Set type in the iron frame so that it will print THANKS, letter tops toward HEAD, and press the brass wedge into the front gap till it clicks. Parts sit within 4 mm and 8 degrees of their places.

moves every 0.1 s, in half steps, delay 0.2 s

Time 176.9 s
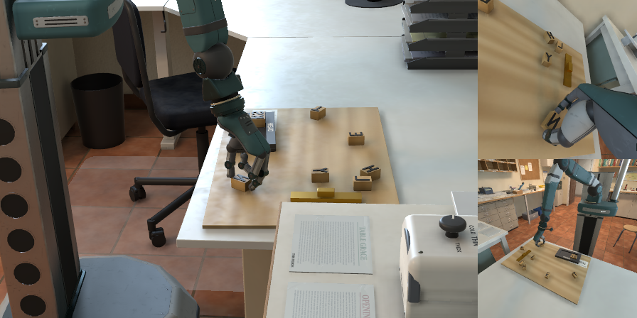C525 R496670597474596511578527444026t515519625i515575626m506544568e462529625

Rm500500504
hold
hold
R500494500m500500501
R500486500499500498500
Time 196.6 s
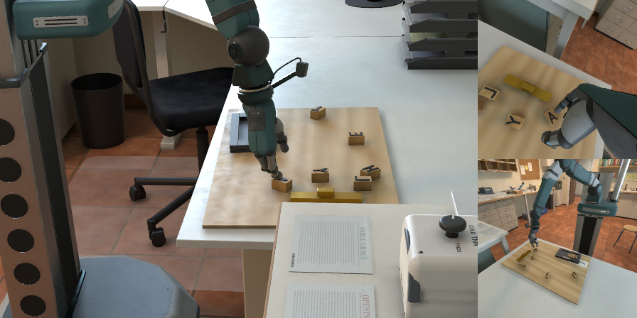C525 R515661595528583547488552416028t515517624i515576625m507544575e464529627

R505496506468426496500
R506496508466428498500
R506496508464430499500
R506496508463430500500
R504496509460430502500
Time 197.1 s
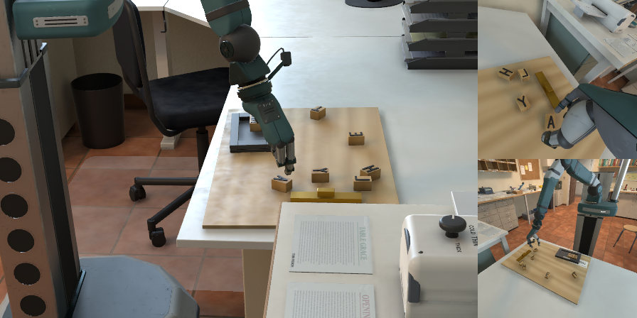C525 R515660596504595532547526416028t515517624i515576625m507544575e464526629

R505498511459434505500
R504500509462440505500
R503504508466450505500
R499512506477468502500
R500518503488486501500
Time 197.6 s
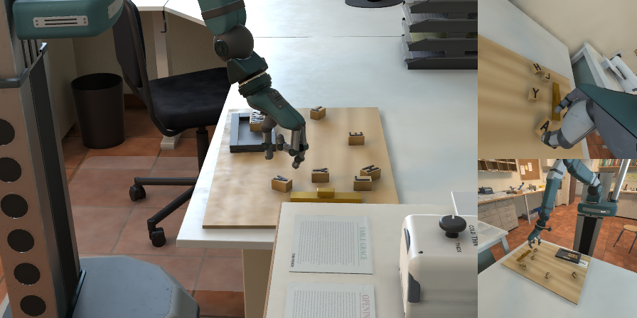C525 R516660596492600496586505449028t515517624i515576625m507544575e465526632

hold
R500506500
R500500500500500500500
hold
hold
R498502497505510496500
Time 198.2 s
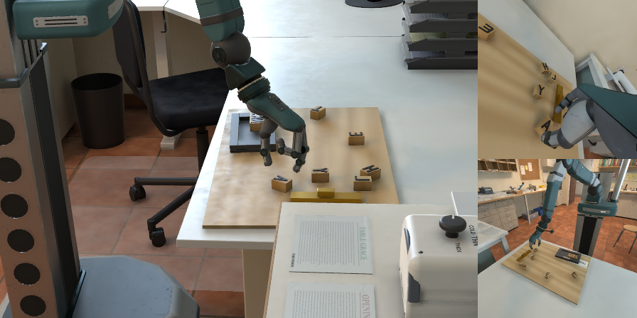C525 R516663596492599490589503454028t515517624i515576625m507544575e466528632

R494508492512522493500
R495518489514528492500
R495526489513524491500
R496528495508516494500
R499526498
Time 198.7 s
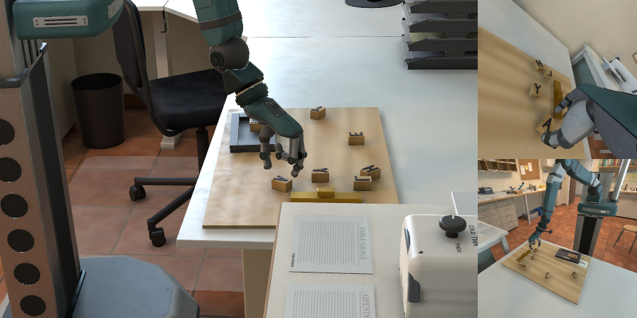C525 R515667595497600500579503439028t515517624i515576625m507544575e466530629

R499520498
R499510498
hold
R500502500
Rt500506500i500495500
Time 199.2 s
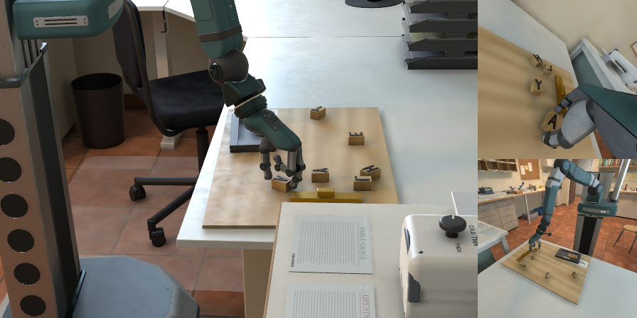C525 R514670595497600501579503438028t515517624i515576625m507544575e467534628

R500500500
Ri500495500
Rt500505500i500495500
Rt500504500i500495500
Rt500501500i500499500
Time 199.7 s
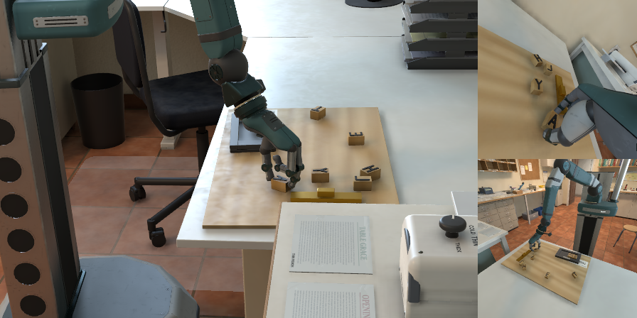C525 R514670595497600501579503438019t515523625i515570626m507544575e467534628

Rt500503499i500496499m500500499
Rt501505499i501495499m500500497
Rt501506499i501494499
Rm500500497
Rt500506499m500500497
Rm500500497
hold
Rm500500497
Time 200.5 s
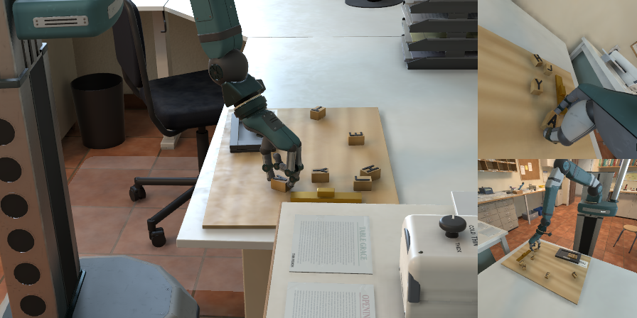C525 R514670595497600501579503438018t515524624i515569625m507544570e467534628

R500494500
R498482501
R499462508500498500500
R498446521498494501500
R491454559497486502500
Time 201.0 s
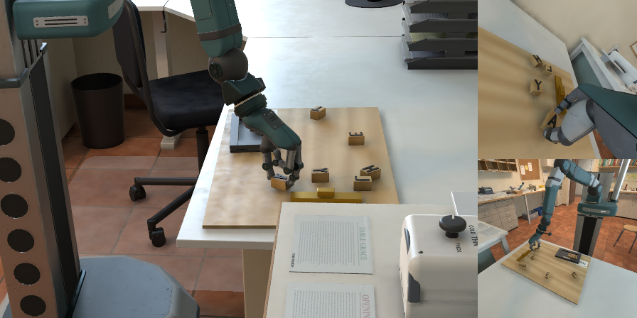C525 R514668595497600501579503438018t515524624i515569625m507544567e466531629

R485472598495476504500
R481486620495470504500
R480490626494468505500
R480492626495466504500
R481492627495464504500
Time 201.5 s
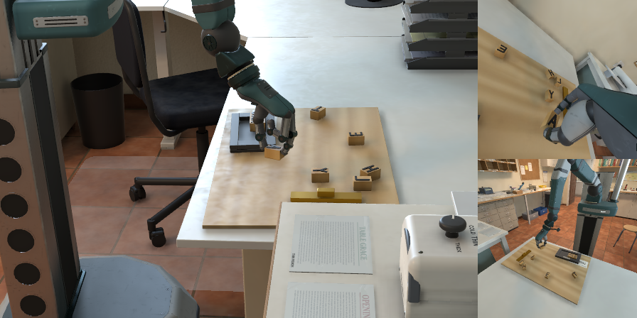C525 R511659615495600496588502453017t515524624i515569625m507544566e467520641

R481494630495462504500
R483494629494460502500
R483498619494462502500
R485504598496468501500
R492516563498480501500
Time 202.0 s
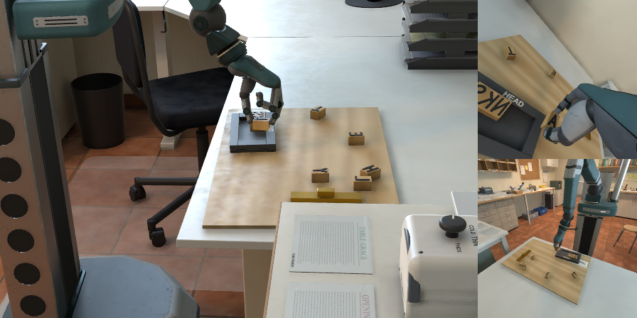C525 R506657646495599488599503485017t515524624i515569625m507544566e471516657

R497522530
R503516510
hold
hold
hold
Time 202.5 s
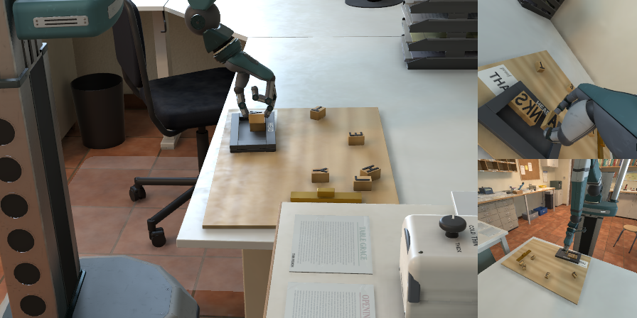C525 R504660657496599486600503497017t515524624i515569625m507544566e474519662

R500502500
hold
R500500500
hold
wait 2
R500510500
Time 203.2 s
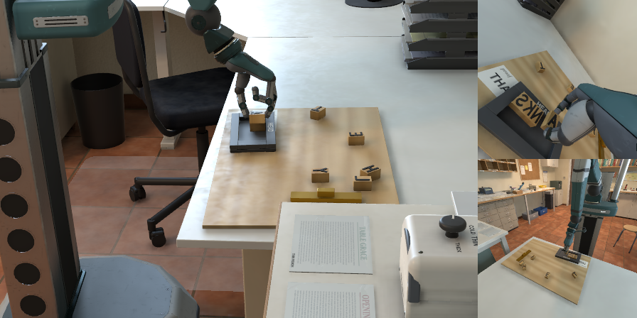C525 R504661657496599487600503496017t515524624i515569625m507544566e474519662

R500520500502502499500
R500526500
R502526499
R500522500
R500516500
R501508504
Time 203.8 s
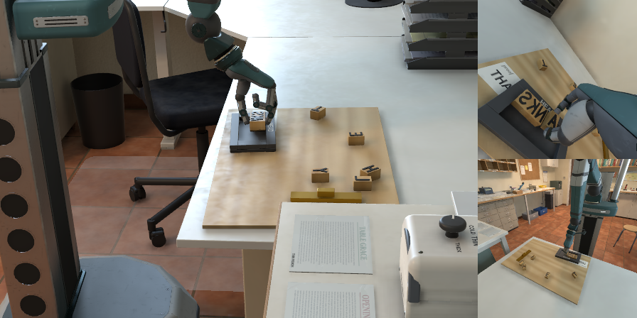C525 R504666657497599487600503495017t515524624i515569625m507544566e478525661

R503504508500498500500
R503502508
R502502506500498500500
Rt502506499
hold
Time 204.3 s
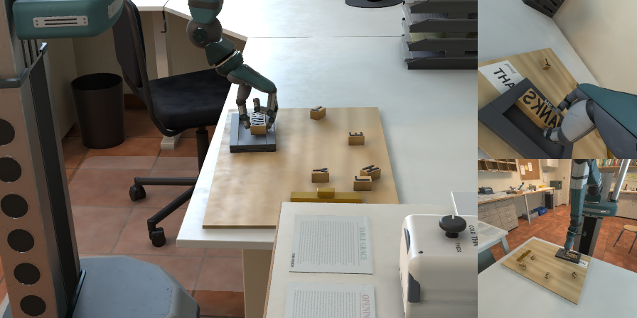C525 R505668658497599487600503496017t514524624i515569625m507544566e479526662

hold
Rt501503500i500497500
Rt499500500i500500501
Rt500498500i500502500
R500502500t500496500i500505500
Rt501495500i500507500m500500502
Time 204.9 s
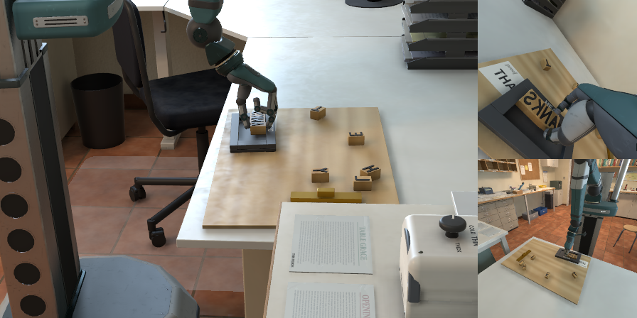C525 R505668658497599487600503497019t514522625i515569626m507544566e479526662

Ri500507500m500500505
Rt501498500i500507500m500500506
hold
Rm499500503
hold
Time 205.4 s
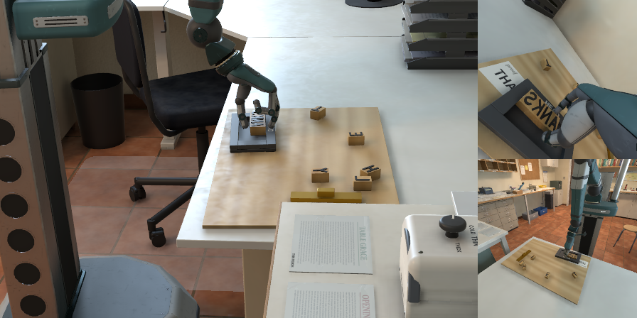C525 R505668658497599487600503497027t515518625i515576625m507544573e479526662

Rm500500501
hold
Rt500501500
hold
Ri500501500
R500498500i501500500
R500492500
R507478492501504502500i500499500
R517464480506510501500
R535464457510524500500t500505500i499496500
R559478428516538498500i500495500
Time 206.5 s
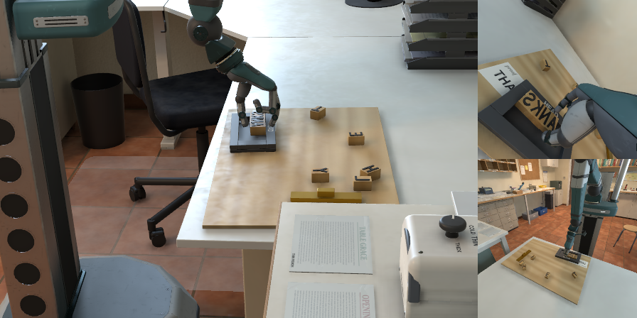C525 R506665658496599488600503495027t515518625i515576625m506543574e476522661

R576490407520548497500i500495500
R581496401522550499500t500504499
R579496401522548499500t500501500i499500500
R577496399520548497500t500499500i500499500
R577498399521546495500
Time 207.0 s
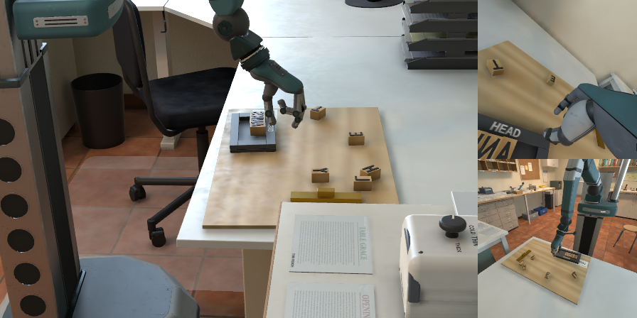C525 R525660636496600508590507457018t515525624i515571625m506543574e474522651

R577496399520546493500t500499500i500499500
R577496402518544494500
R577496402518544494500
R572502408518540494500
R564506418515534494500
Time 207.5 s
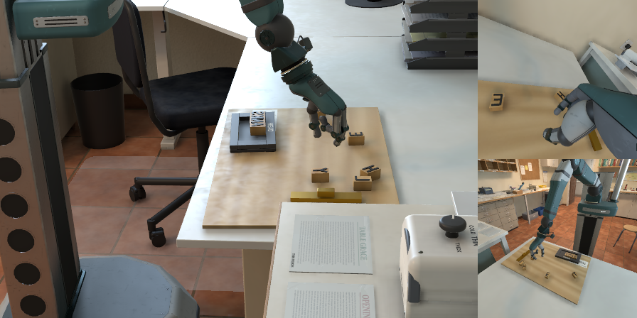C525 R543660614505597524569514429019t515523625i515571625m506543574e475533641

R548512443509524496500
R527520473
R510520493
R502512499499500498500
R500502500
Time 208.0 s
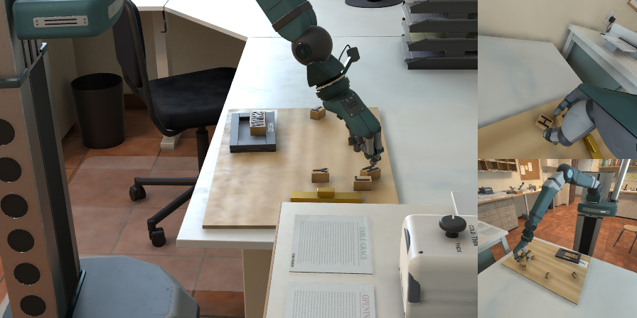C525 R556663600514594532552520417019t515523625i515571625m506543574e477545636

hold
hold
hold
R502512503500498500500
R506524505498496501500
R509532509
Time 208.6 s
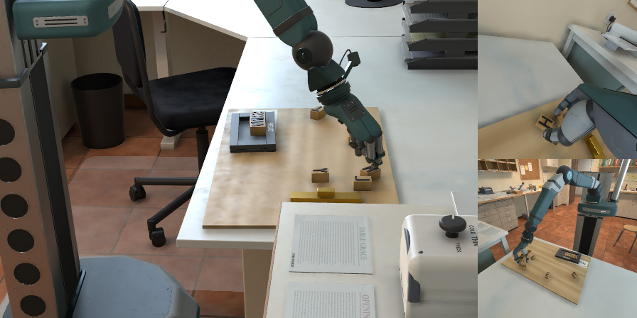C525 R556664600515594531553519417019t515523625i515571625m506543574e478546636

R509530506500498500500
R506524505
R504514502
R501506502
hold
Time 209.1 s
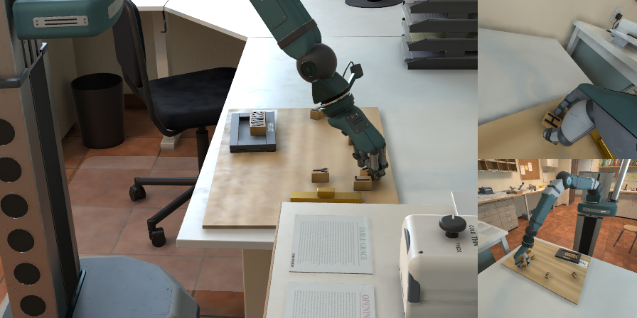C525 R558671602514594532554520418019t515523625i515571625m506543574e479552636

R500500500t500505500i500495500
hold
Rt500505500i500495500
Rt500505500i500495500
Rt500505500i500495500
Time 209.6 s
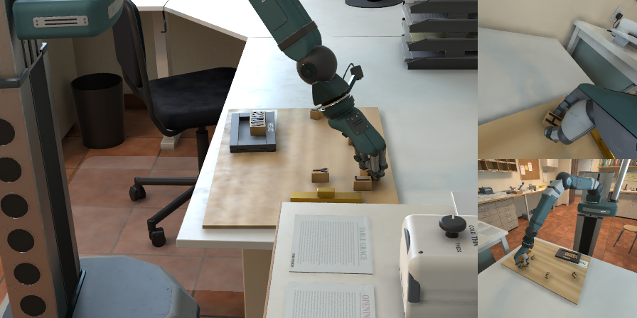C525 R558671602514594531554520418012t515528625i515566625m506543574e479553636

Rt500500499i500499500
Rt500503499i501496499m500500499
Rt500505498i501494498m500500497
hold
Rt501506499m500500497
Rm500500497
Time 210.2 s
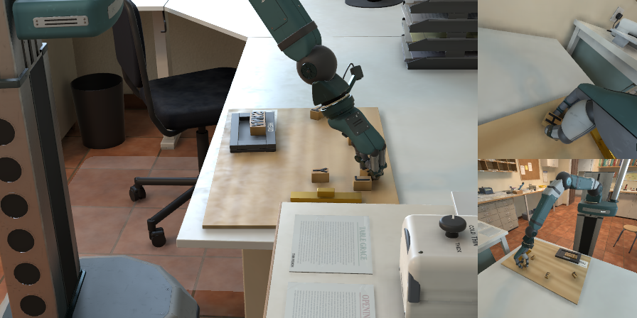C525 R558671602514594531554520418009t515530624i515563625m507544572e479553636

Rm500500497
Rt500505499m500500497
R500498500
R500492500
R500484500
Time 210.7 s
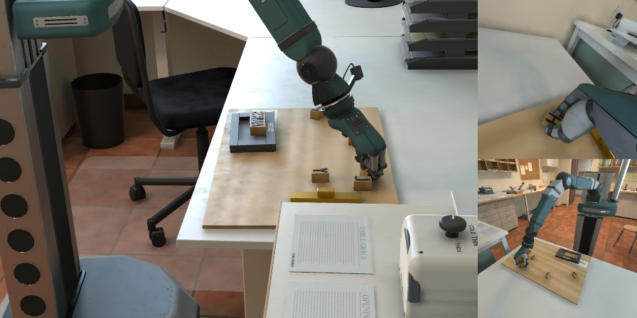C525 R558671602514594531554520418009t515530624i515564625m507544567e479553636

R497470502506510501500
R492462506513522501500
R484470509523538501500
R478490514530550500500
R477502516533558501500
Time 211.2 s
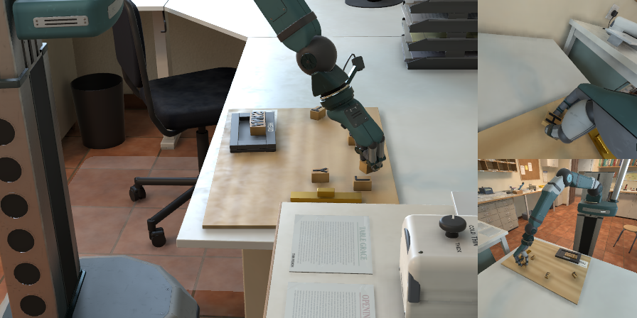C525 R557664603517592536546525414009t515530624i515564625m507544567e478546637

R477506516532560504500
R476506518531562505500
R476510518528558504500
R482518513520542503500
R490526507511526502500
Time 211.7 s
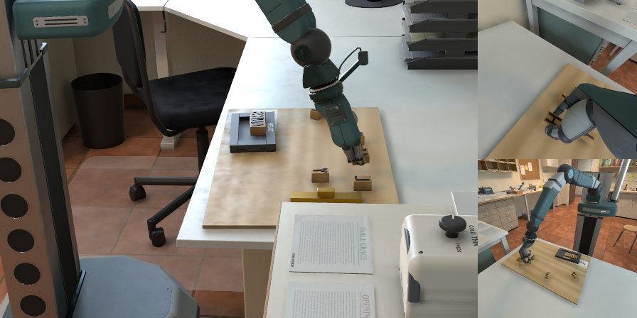C525 R552665608540580545494552415009t515530624i515564625m507544567e478543638

R497526502
R498520501501502502500
R499510498
R499506498500500500500t500504499i500496499
Rt500501500i500499500
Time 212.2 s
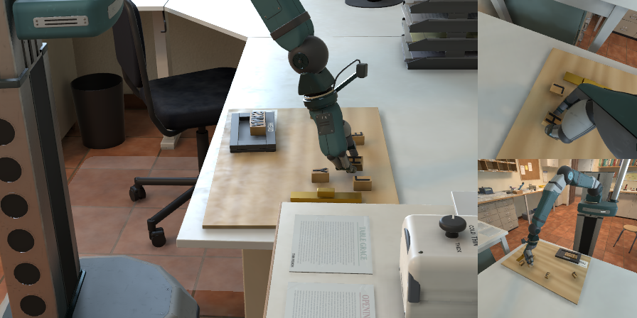C525 R551670609544578544483556419009t515530624i515564625m507544567e479547638

R500502500t500499500i500501500
Rt500497500i500503500
Rt500495500i500505500
Ri500504500
Rm500500502
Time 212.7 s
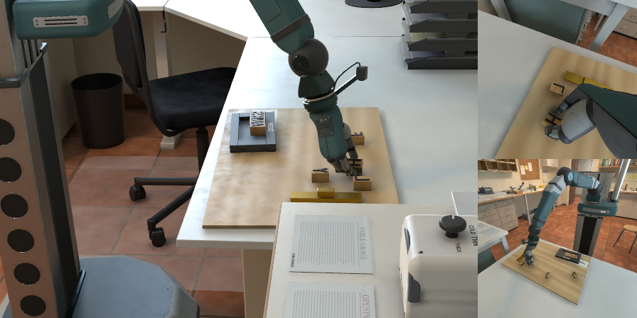C525 R551670609544578544483556419012t515528624i515566625m507544567e479547638

Ri500503500
Rm500500501
Ri500503500
hold
Ri499503501
hold
R500500500i499503501
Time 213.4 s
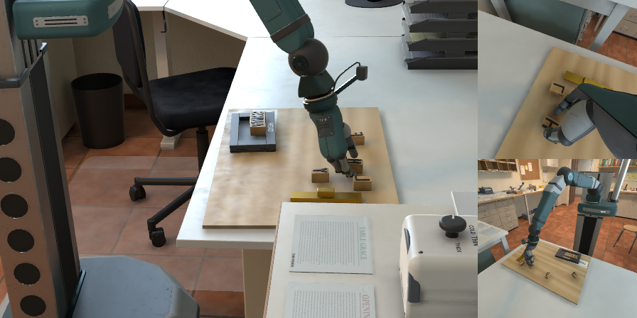C525 R551670609544578544483556419017t515524624i515568625m507544568e479547638

R500494500
R500486500500498500500i500504500
R501472502494482499500i500502500
R502466503487464499500t500495500i500504500m500500502
R505470504479446498500t500493500i500505500m500500504
R508484504473434500500m500500505
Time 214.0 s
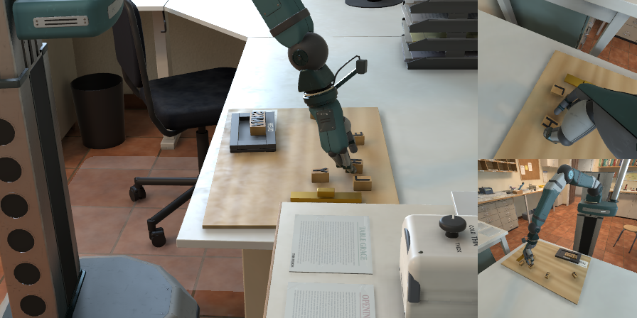C525 R551665609539580546494552415020t515523624i515572626m507544569e478543638

R509490509468428501500
R508494511467426502500
R508494511466426500500
R507494510464428502500
R507494512462430503500
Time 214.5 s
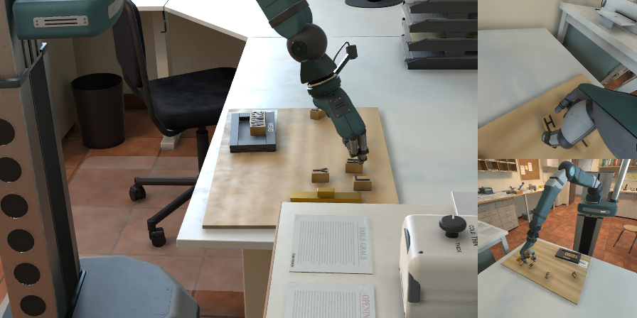C525 R551663610511592538549528417028t515518624i515577626m507544574e478540640

R505494514461430504500
R505494514460430502500
R505496514458432503500
R502498513461440504500
R502500513466450505500
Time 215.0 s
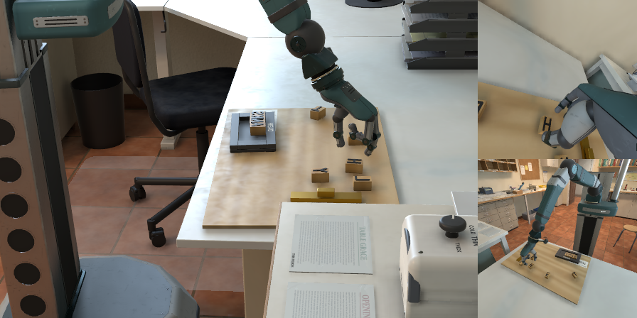C525 R552662612494600504589507456028t515518624i515577626m507544574e478538643

R500504507477466502500
R502506503487480502500
R501506502494492502500
hold
R498500501
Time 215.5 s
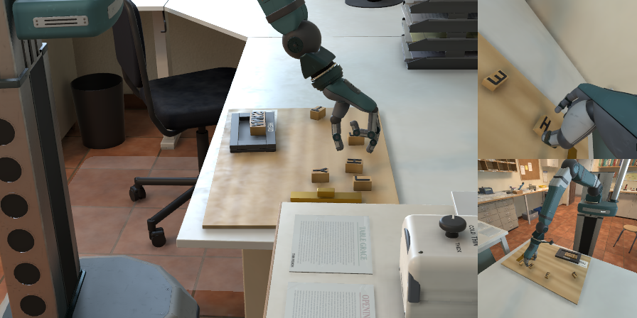C525 R552663613494598483598503482028t515518624i515577626m507544574e479538644

hold
hold
hold
R499512498502502499500
R498524494502504499500
R497532492
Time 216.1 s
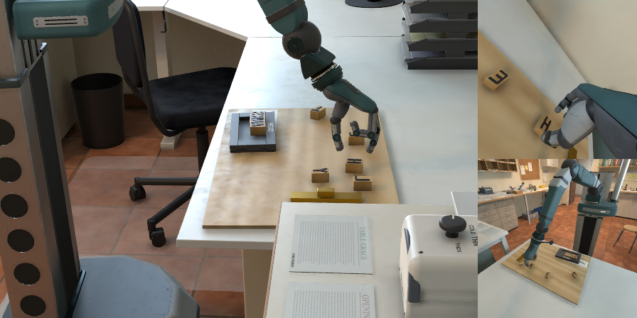C525 R552663613494598484598503481028t515518624i515577626m507544574e479539644

R498530494500502500500
R498524497
R500514497500502500500
hold
R500502500
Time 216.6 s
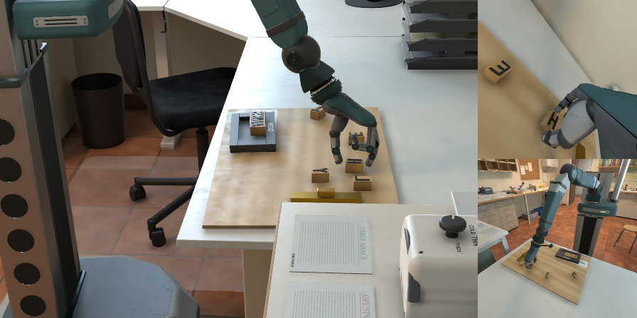C525 R552670611494599485598503479028t515518624i515577626m507544574e481544643

R500500500500500500500
Rt500507500i500494500
hold
Ri500494500
Rt500505500i500494500m499500501
Rt500499500i500497500
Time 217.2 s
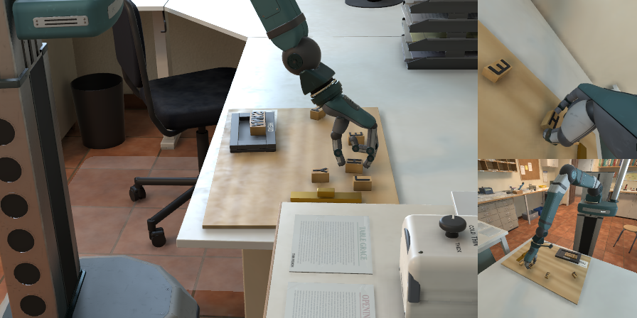C525 R552670611494599485598503479019t515523624i515571626m507544574e481544643

Rt501503499i501495499m500500499
Rt501505499i501494499m500500497
Rt501507499i501494499
Rt500507499m500500497
Rm500500497
Rt500506499m500500497
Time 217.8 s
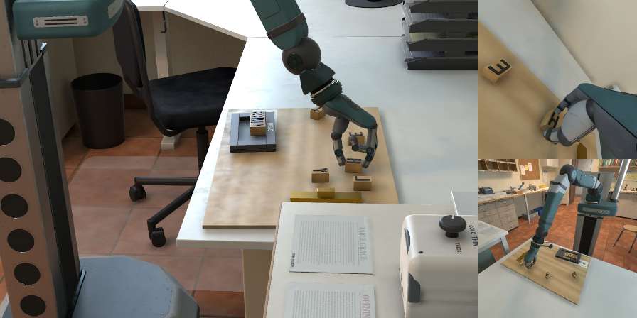C525 R552670611494599485598503479017t515524624i516569626m506544570e481544643

hold
Rm500501498
R500496500
R500490500
R497474502
R490452507
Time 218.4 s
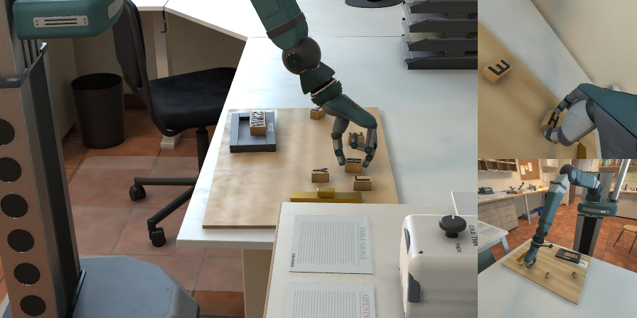C525 R552669611494599485598503479018t515524624i516569626m506545567e480544643

R470446524500498500500
R439462552500496500500
R416480571500492500500
R406488578498492501500
R405492580500492503500
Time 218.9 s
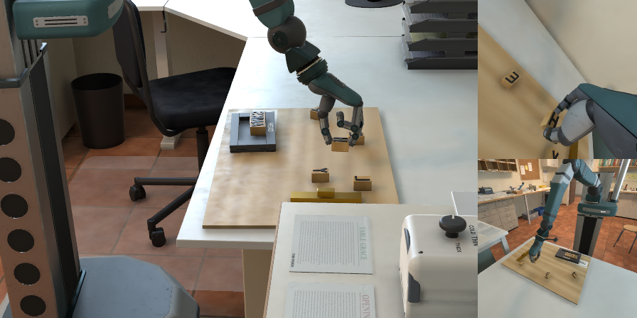C525 R541660621495599484598502482018t515524624i516569626m506545567e476529647

R405494580501490502500
R404494582501490502500
R404494582501488502500
R409496576501488502500
R421502568501488502500
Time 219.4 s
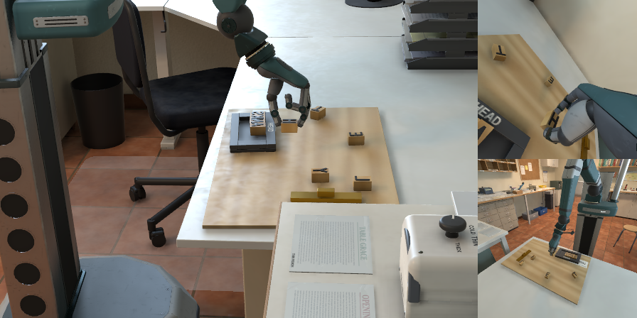C525 R516658641496598483600503490018t515524624i516569626m506545567e472518655

R444510548501492502500
R472520526
R491522509
hold
hold
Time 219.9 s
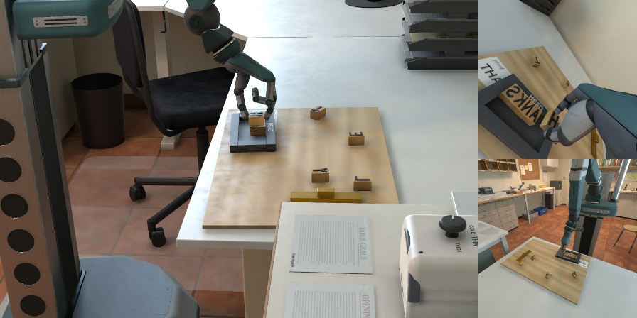C525 R504660651496598483600503496018t515524624i516569626m506545567e474519658

hold
hold
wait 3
R500510500
R502520499
R502526499
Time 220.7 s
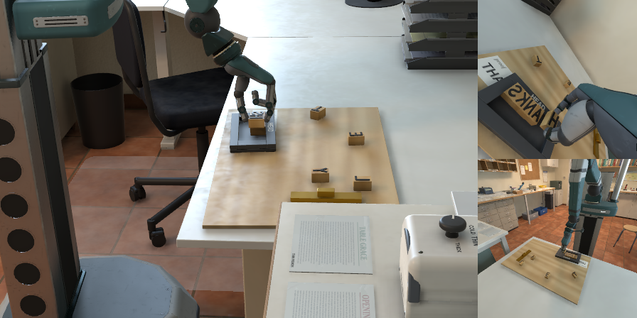C525 R504661651496599483600503496018t515524624i516569626m506545567e474520658

R500526500
R498522501
R501516502
R504508505
R503504508
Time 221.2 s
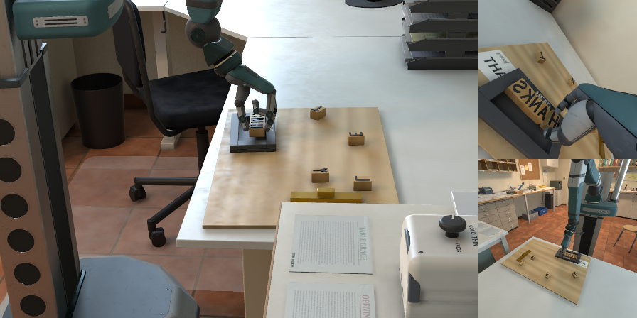C525 R504667651496599483600504496018t515524624i516569626m506545567e478526657

R503504508500498500500t502506499i500495499m500500499
R502504506
R501504504
hold
hold
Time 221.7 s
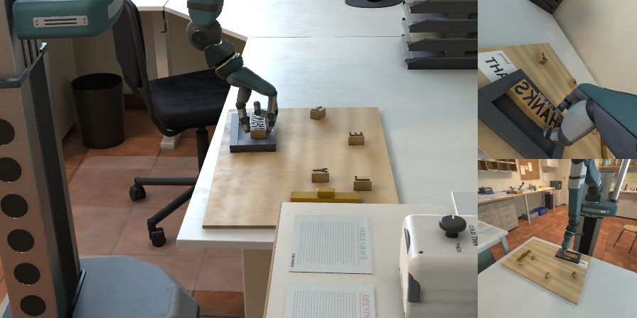C525 R505668653497599483600503497018t515524624i515568625m506544566e478526658

Rt501503500i501498500
Rt499500500i501500500
Rt500498500i500502500
Rt500496500i500505500
Rt501495500i500508500m500500502
Ri500508500m500499505
Rt500499500i500508501m500500505
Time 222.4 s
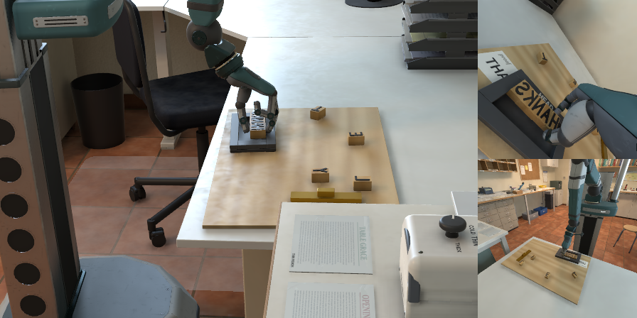C525 R505668653497599483600503497023t515519625i515571625m506544566e478526658

Rm500500505
Ri501506501
hold
Ri501504500m500500502
hold
hold
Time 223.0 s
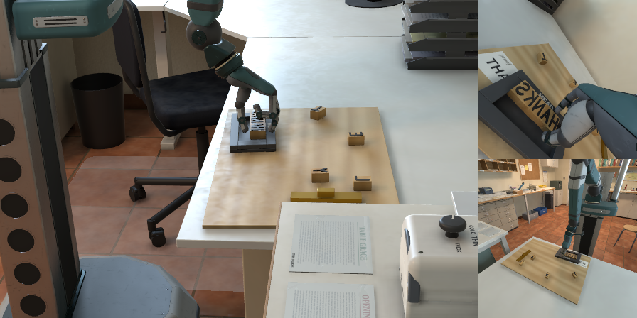C525 R505668653497599484600503497027t515518625i515576625m506544574e478526658

R500496500
R501486502501500502500
R515472511509508499500i499499500
R532462524519520499500t500505500i499496500
R562470544535536497500i499495500
R585484562548552495500i500495500
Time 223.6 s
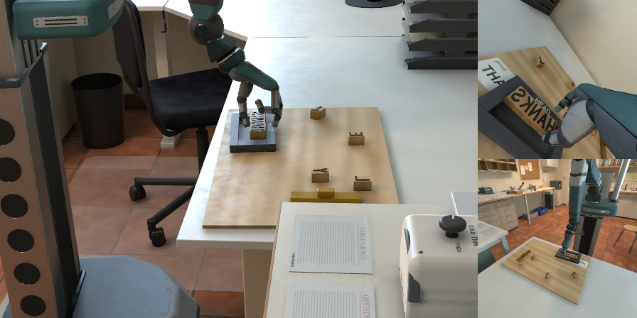C525 R508663655496599490600503491027t515519625i515577625m506544575e476521661

R596492571554560496500i500498500
R597494573554562496500t501505499i501495499m500500498
R587498568548556497500t500501500i500499500m500499500
R572504559539546499500t500504499i500496499m500500499
R547512540524528500500t500498500i500499500m500500501
